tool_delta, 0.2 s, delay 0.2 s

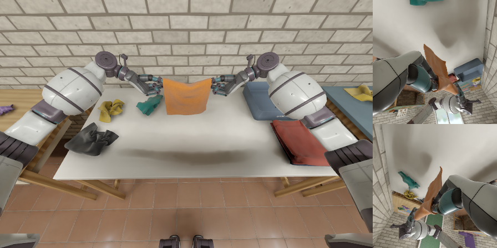R 112 390 555, -99 -10 0, -10 99 -13, 0, tips 21 50 154, 25 68 156, 9 56 81. L -110 390 553, 99 -10 -4, -10 -99 13, 0, tips 17 -46 154, 25 -65 155, 9 -55 81. Base. Head 0 52. Camera 1482, 0 79 62, 100 0 0

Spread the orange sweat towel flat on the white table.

R515542496499505538500t501511497i502490497m500500500 L515458495499506462500t505490497i502508498m500500500 B500500500 E500500
